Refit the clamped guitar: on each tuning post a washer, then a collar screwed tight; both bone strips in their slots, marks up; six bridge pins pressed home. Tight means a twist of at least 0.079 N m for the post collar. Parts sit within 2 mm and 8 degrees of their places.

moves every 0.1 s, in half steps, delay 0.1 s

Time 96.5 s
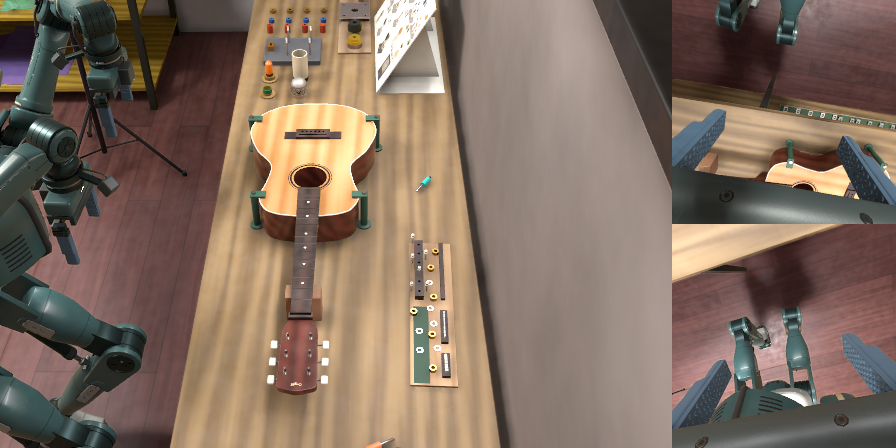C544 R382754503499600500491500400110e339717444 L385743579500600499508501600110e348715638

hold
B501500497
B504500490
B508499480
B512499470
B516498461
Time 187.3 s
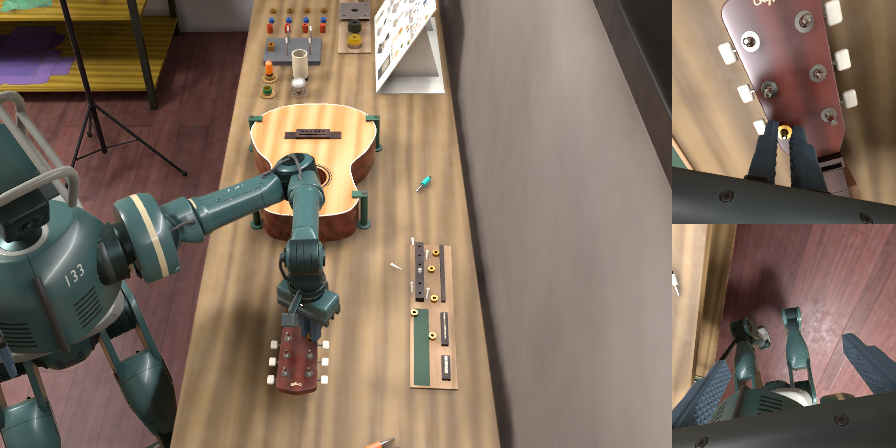C544 R357754423500600501412500452110e285718427 L481809491501600500417501555013e474772564

hold
hold
L498500499500502500510
L498496499500500500508
L500482500
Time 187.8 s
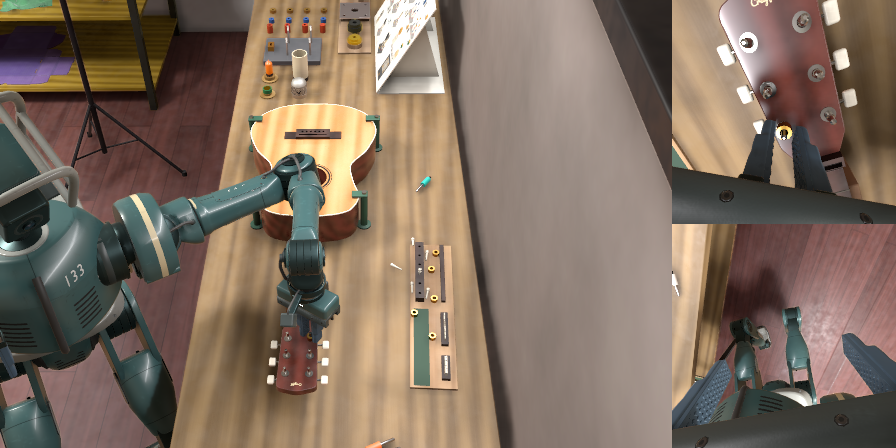C544 R357754423500600501412500452110e285718427 L480809491500600500418500557022e474772564

L507466504500496500500
L531466518500474500500
L559476534500448500500
L578498546500434500500
L584516550500430500500
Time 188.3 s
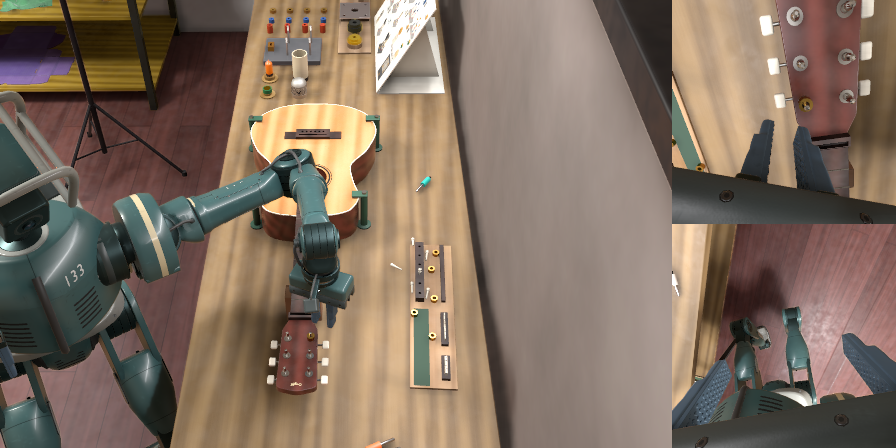C544 R357754423500600501412500452110e285718427 L489803496500600500406500534021e473770565

L586526551500428500500
L586530551501428498500
L587534550501428498500
L585534549501428498500
L584536550501428498500
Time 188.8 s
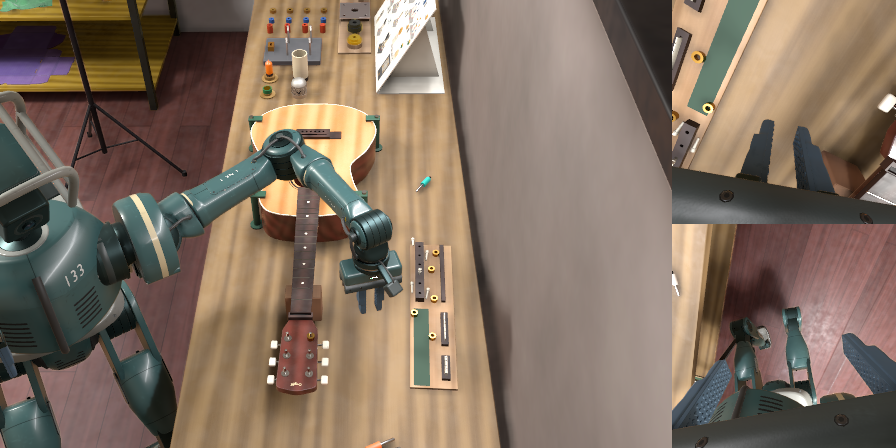C544 R357754423500600501412500452110e285718427 L509809508500600500403500475021e468762570

L581536548501430498500
L574536544501434498500
L565532535499444497500
L544528524499460497500
L525522514500474500500
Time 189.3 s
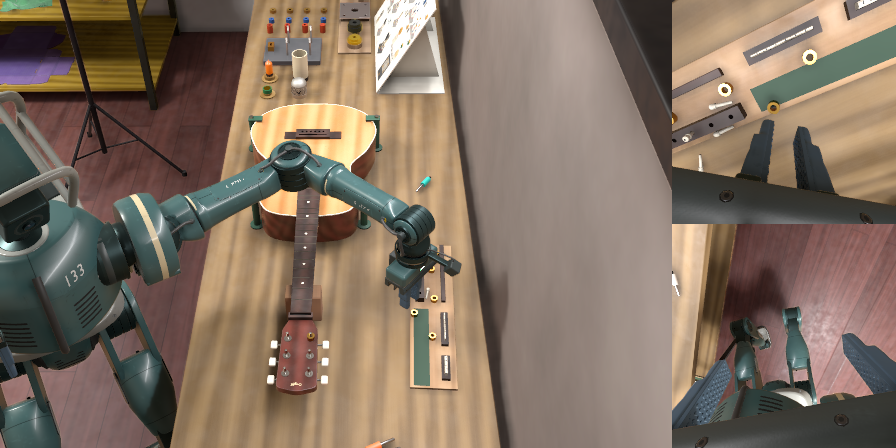C544 R357754423500600501412500452110e285718427 L531819521500600500438500421021e471766566

L509512504500488500500
L503504502
L500500500
hold
L499502497
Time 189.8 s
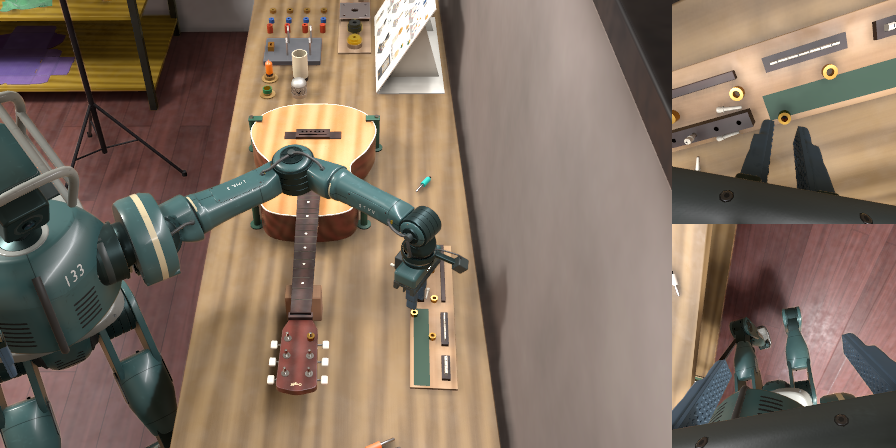C544 R357754423500600501412500452110e285718427 L533821522500600500445500416021e472768565

L498514499
L500528500
L499536502
L500536500
L500528500
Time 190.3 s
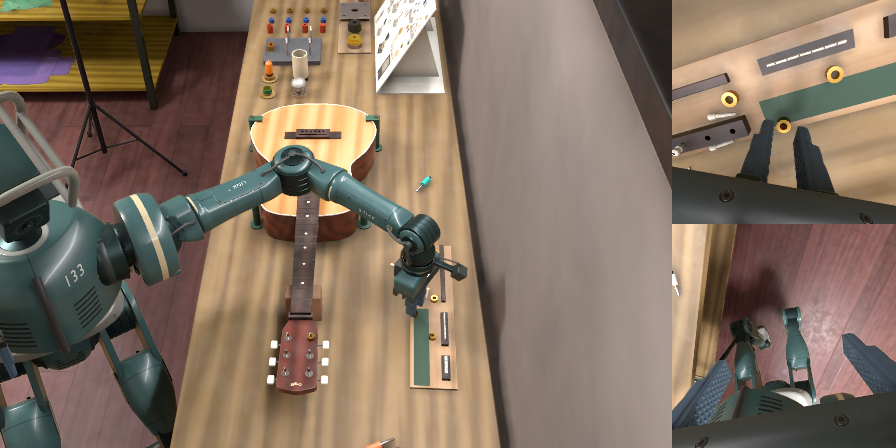C544 R357754423500600501412500452110e285718427 L533827522500600500445500417021e472769565

L500520500
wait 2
L500500500
hold
L500500500500500500487
hold
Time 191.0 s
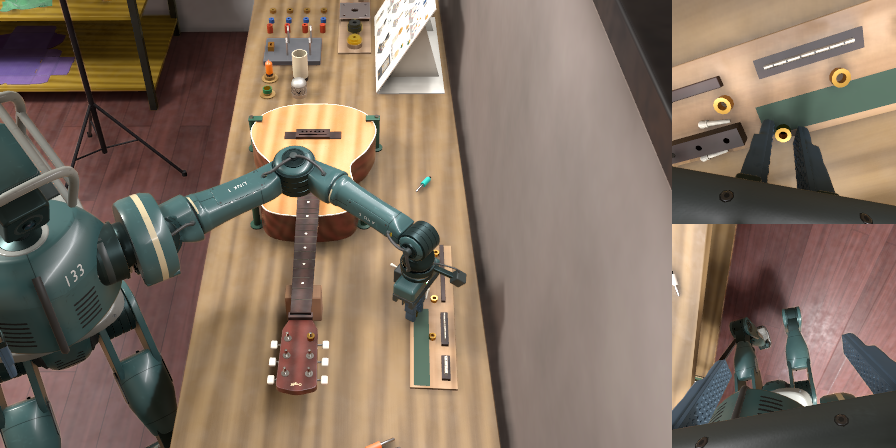C544 R357754423500600501412500452110e285718427 L533830522500600500445500417021e473769565

hold
hold
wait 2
L500480500
L497458498500496500500
L484438492500482500500e495492508
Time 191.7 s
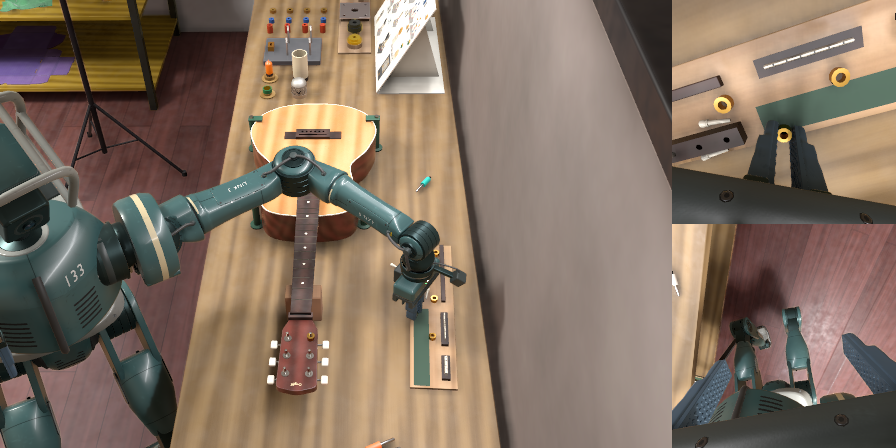C544 R357754423500600501412500452110e285718427 L533829522500600500445500417014e472769565

L464428481502464501500
L440434471500448500500
L420452462500438500500
L410460458500434500500
L410464455500434500500
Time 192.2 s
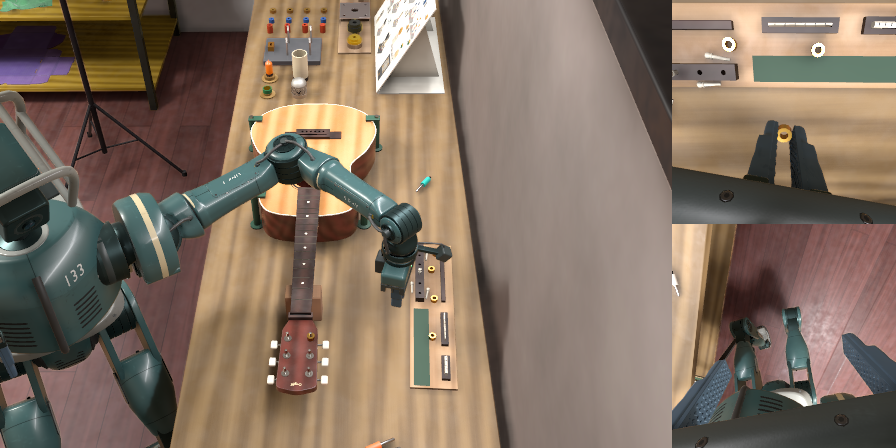C544 R357754423500600501412500452110e285717427 L521813516500600500478500403014e469762569

L410466455500434500500
L408468454497432501500
L407470456497432501500
L405476455499432502500
L404482454499432502500
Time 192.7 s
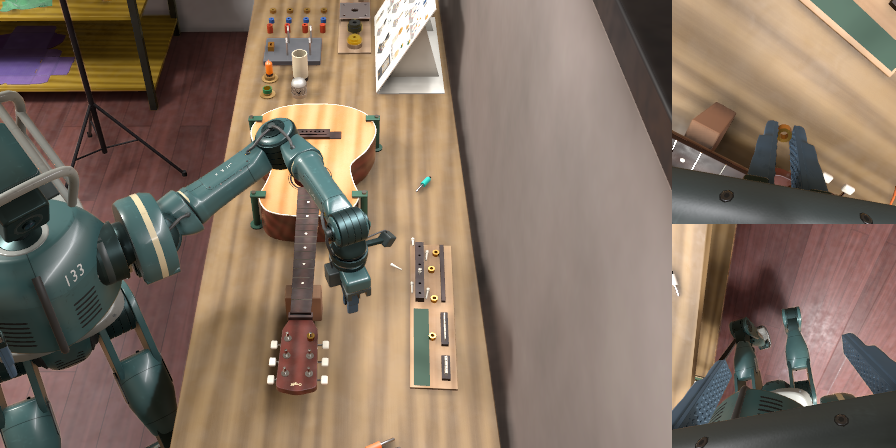C544 R357754423500600501412500452110e285717427 L497804505501600500537500407014e465756572

L406488453499434502500
L411494456499438502500
L423500464499446502500
L445508474499462502500
L466512483499474502500
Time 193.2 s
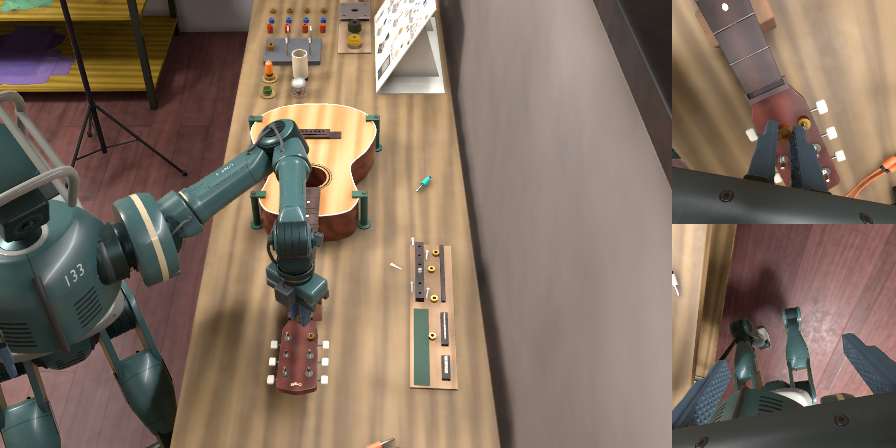C544 R357754423500600501412500452110e285717427 L476801495501600501579500439014e467754568

L485508490
L496504495497496501500
hold
L500500500
L500502500
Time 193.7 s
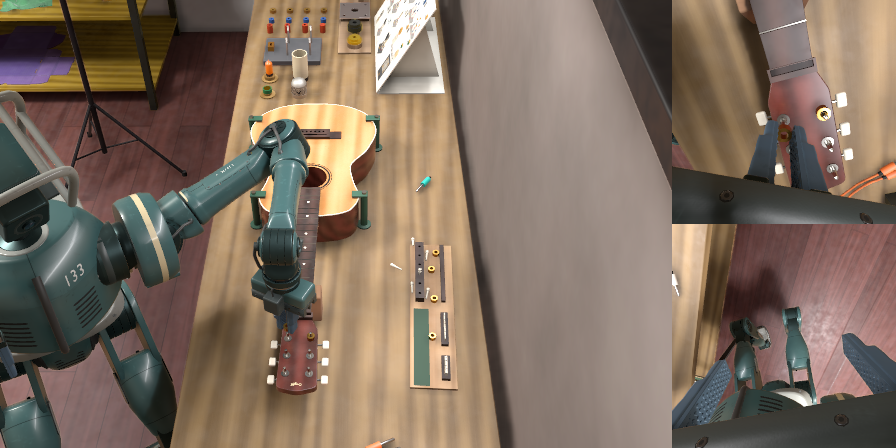C544 R357754423500600501412500452110e285717427 L470803491500600500588500452014e468753566

L500512500
L498524499
L497528501
L498526499
L500516500
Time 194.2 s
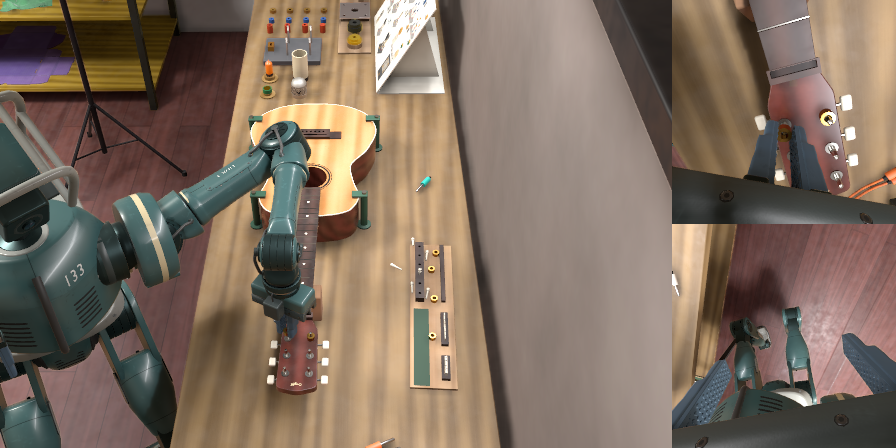C544 R357754423500600501412500452110e285717427 L469806491500600500588500452014e468754566

hold
hold
hold
L501500503502546501500
L501500503502592501500
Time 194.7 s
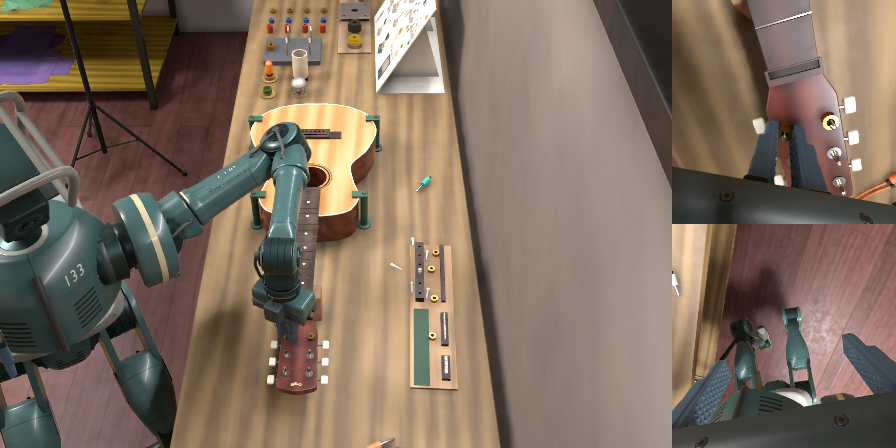C544 R357754423500600501412500452110e285717427 L469809491500600500586500450013e469755566

L501500503500614500500
L501500503500616500500
L501500503502614501500
L501500503500614500500
L501500503500614500500
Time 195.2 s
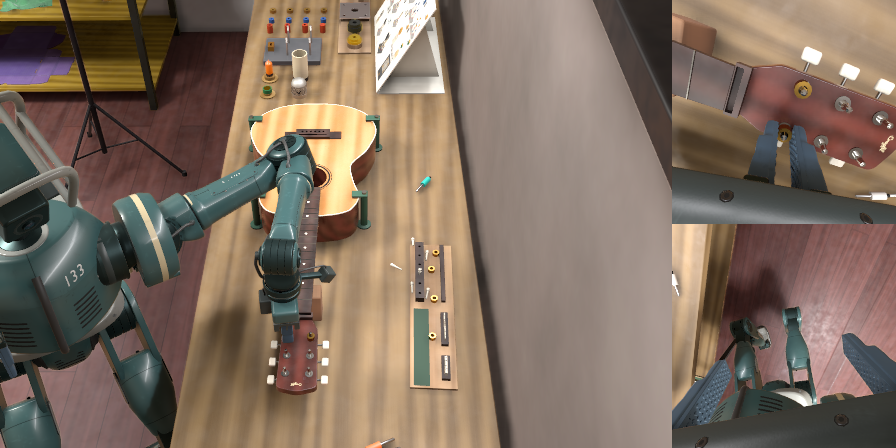C544 R357754423500600501412500452110e285717427 L469809491500600500502500400013e471762566

L501500503503614499500
L501500503502614501500
L501500503500614500500
L501500503500616500500
L501500503502608501500
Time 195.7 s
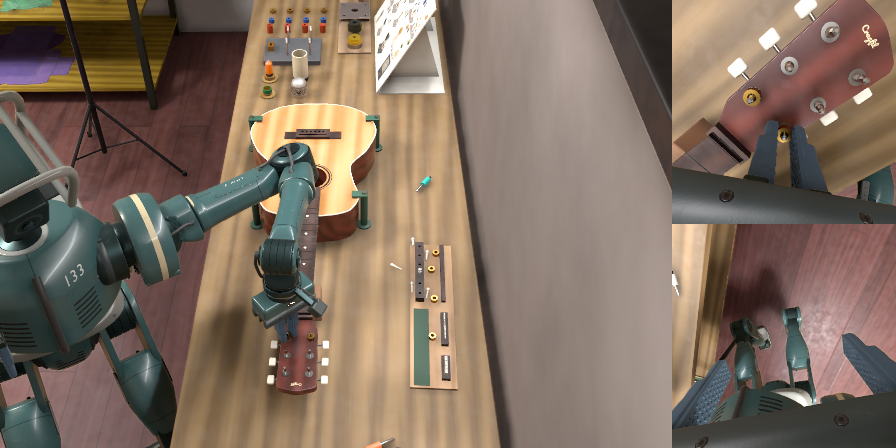C544 R357754423500600501412500452110e285717427 L469809491500600500414500448013e472766565

L501500503503582499500
L501500503500556500500
L501500503500542500500
L501500503501538498500
L501500503503536499500
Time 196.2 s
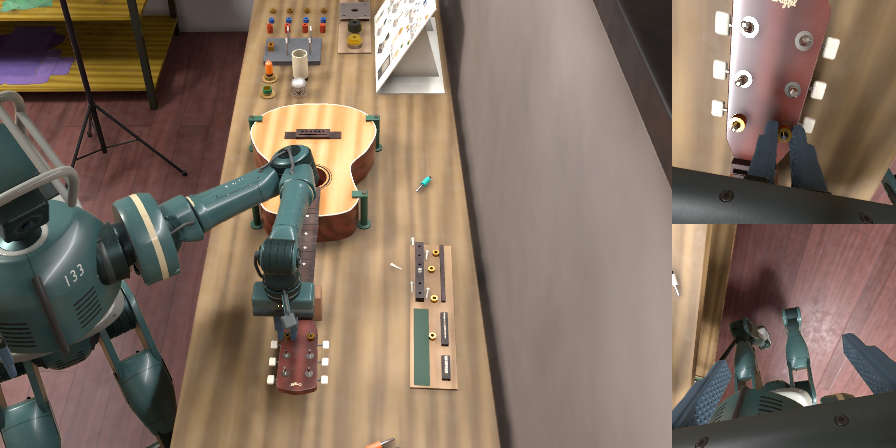C544 R357754423500600501412500452110e285717427 L469809491500600500400500504013e472768565

L501500503501542498500
L501500503500568500500
L501500503502596501500
L501500503500610500500
L501500503500614500500
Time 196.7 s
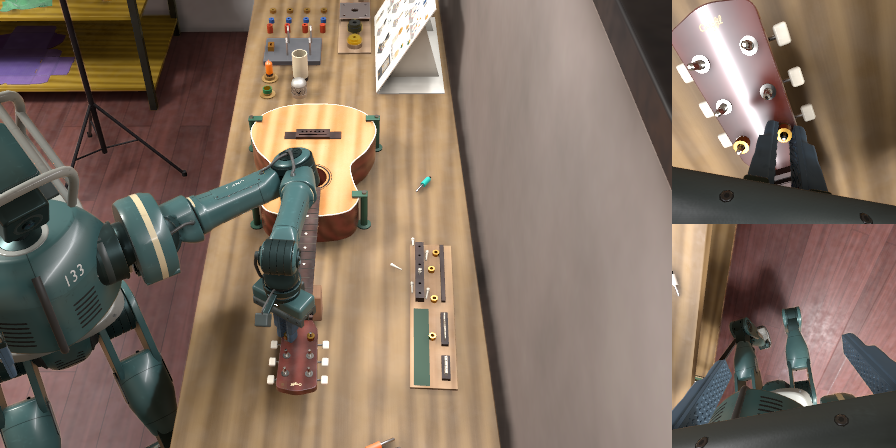C544 R357754423500600501412500452110e285717427 L469809491500600500424500565013e473769565

L501500503503614499500
L501500503503616499500
L501500503502614501500
L501500503502610501500
L501500503500584500500
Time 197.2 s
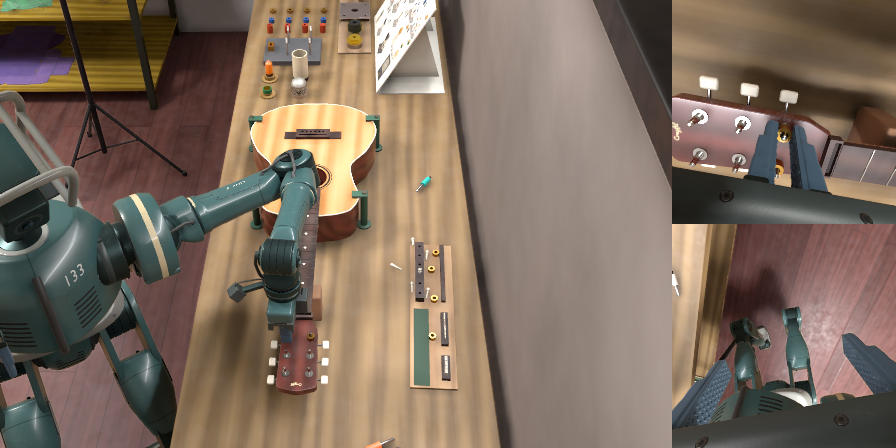C544 R357754423500600501412500452110e285717427 L469809491500600500507500600013e473770565

L501500503500556500500
L501500503503540499500
L501500503503538499500
L501500503500538500500
L501500503500542500500
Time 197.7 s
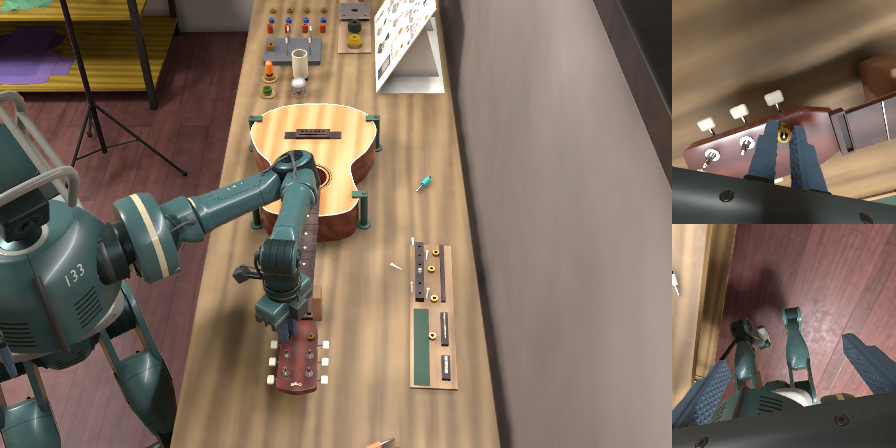C544 R357754423500600501412500452110e285717427 L469809491500600500562500579013e473770564

L501500503501568498500
L501500503503588499500
L501500503503564499500
hold
hold
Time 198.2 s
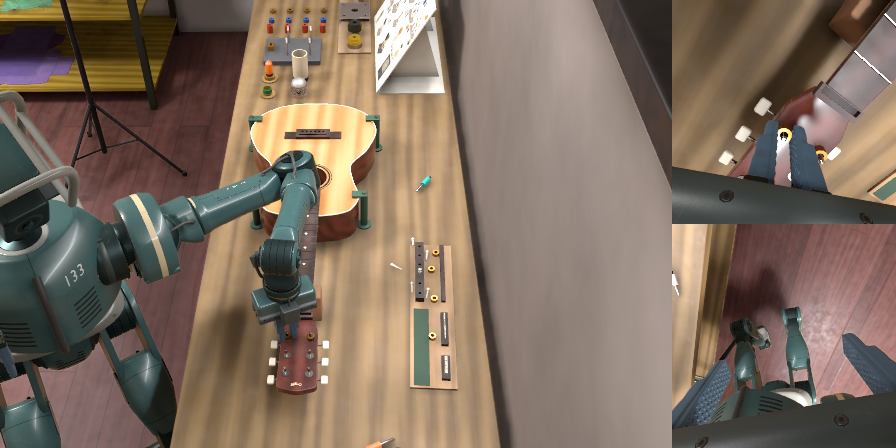C544 R357754423500600501412500452110e285717427 L469809491500600500594500535013e473771564

hold
L501500503500480500512
L501500503501456498500
L501500503501426498500
L500502500500402500500
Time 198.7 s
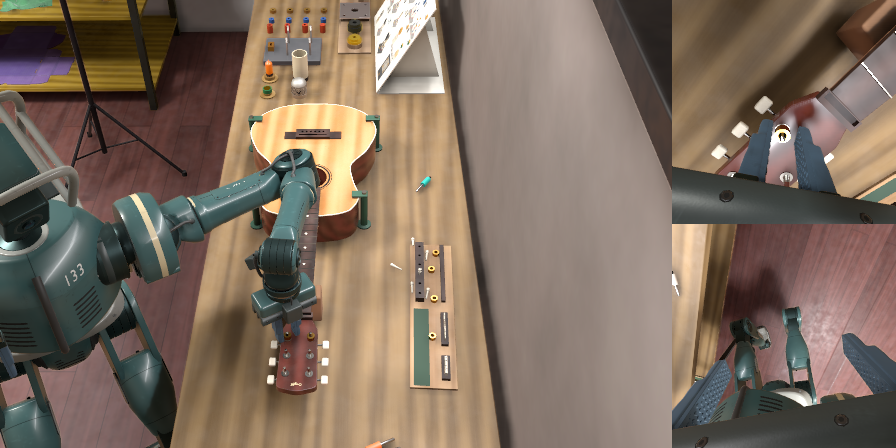C544 R357754423500600501412500452110e285717427 L469809492500600500584500554025e473770565

L500500500500388500500
L500500500500388500500e502508497
L501500498500388500500
L501500498498386499500
L500500500498386499500
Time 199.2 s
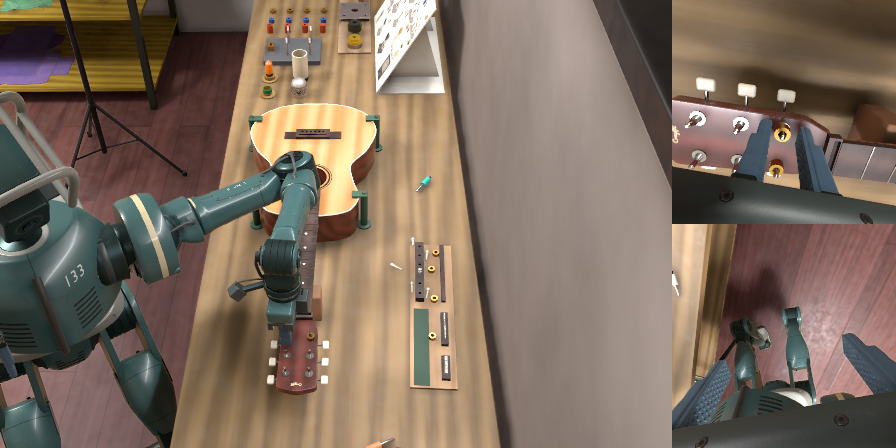C544 R357754423500600501412500452110e285718427 L470809491500600500500500600025e473771564

L498498499500386500500
L498498499500388500500
L500500500500388500500
L500500500500388500500
L500500500500388500500
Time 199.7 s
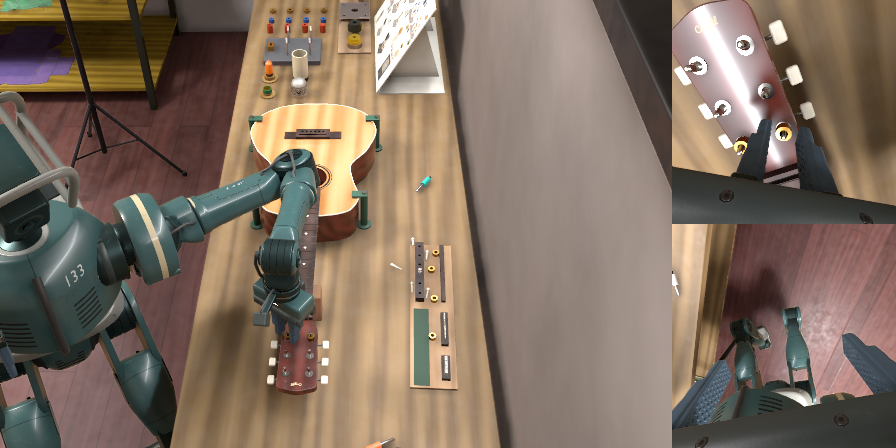C544 R357754423500600501412500452110e285718427 L469809491500600500414500551025e473770565

L500500500500386500500
L500500500501386498500
L500500500501386498500
L500500500500386500500
L500500500498388499500
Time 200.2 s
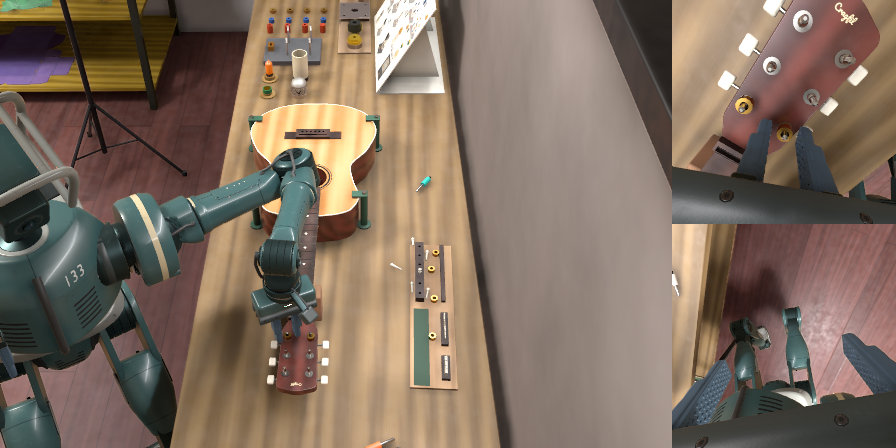C544 R357754423500600501412500452110e285718427 L469809491500600501412500452025e473769564

L500500500498388499500
L500500500500386500500
L500500500500386500500
L500500500500388500500
L499500502500396500500
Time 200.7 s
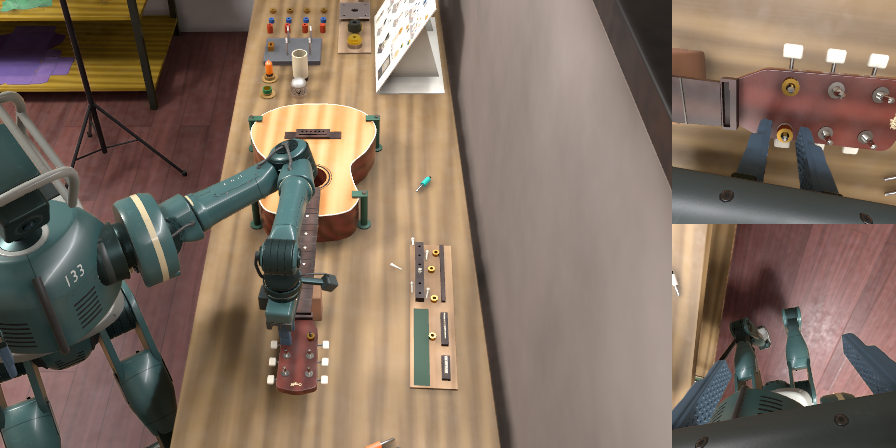C544 R357754423500600501412500452110e285718427 L469809491500600500496500400025e472764565

L500500500500434500500
L500500500500474500500
hold
hold
L500500500500520500483
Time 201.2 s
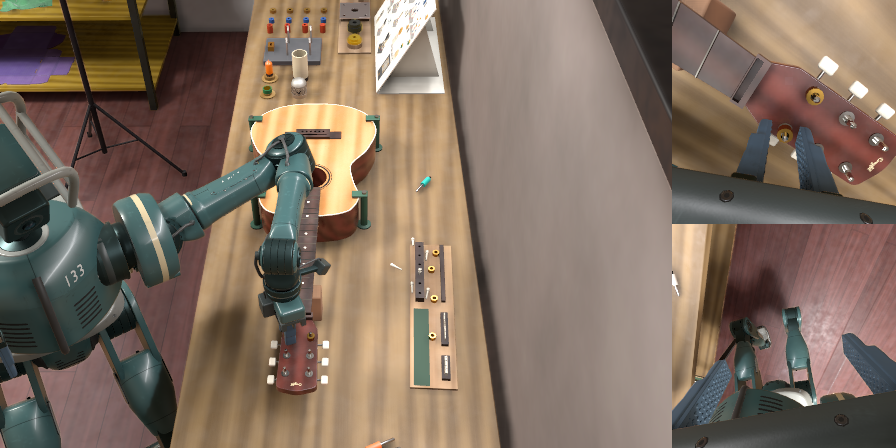C544 R357754423500600501412500452110e285718427 L469809491500600500536500407025e470761566

L500500500500544500500
L500500500500576500500
L499500502502598501500
L499500502502610501500
L499500502500614500500
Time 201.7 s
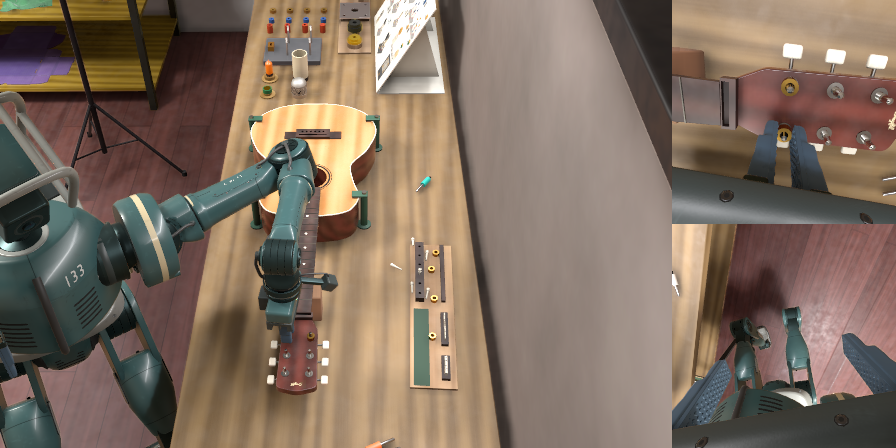C544 R357754423500600501412500452110e285718427 L469809491500600500477500403014e472764565

L501500503500616500494
L501500503503616499500
L501500503503612499500
L501500503500612500500
L501500503500614500500
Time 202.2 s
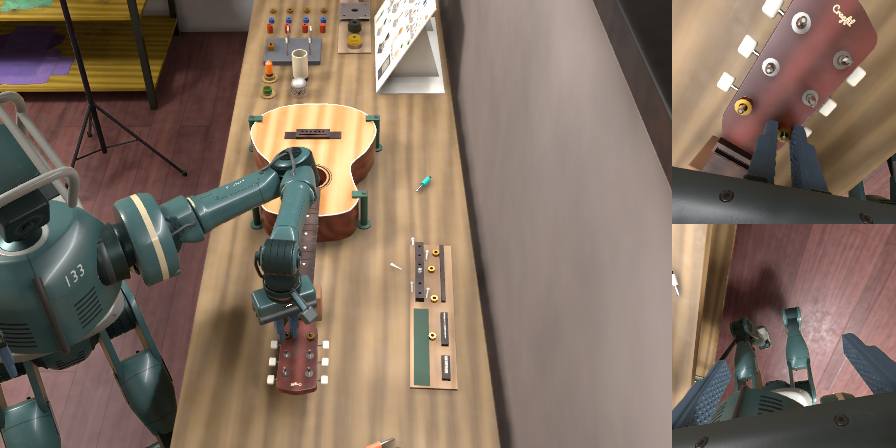C544 R357754423500600501412500452110e285718427 L469809491500600500404500471014e473768565

L501500503501616498500
L501500503501614498500
L501500503503612499500
L501500503503614499500
L501500503500614500500
